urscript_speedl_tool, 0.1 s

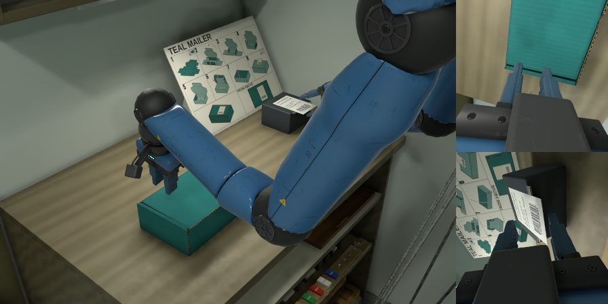R 239 682 1364, -65 50 57, 38 87 -33, 48. L -143 624 878, -3 96 29, 77 21 -61, 28. Base. Camera 774, -1 53 85, 100 1 0

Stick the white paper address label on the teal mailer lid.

speedl(in_tool([0.000, 0.000, 0.000, 0.00, 0.00, 0.00]), a=5) # right
rq_move(234) # right
speedl(in_tool([0.000, 0.000, 0.000, 0.00, 0.00, 0.00]), a=5) # left
rq_move(179) # left
set_base([0.000, 0.000, 0.00])
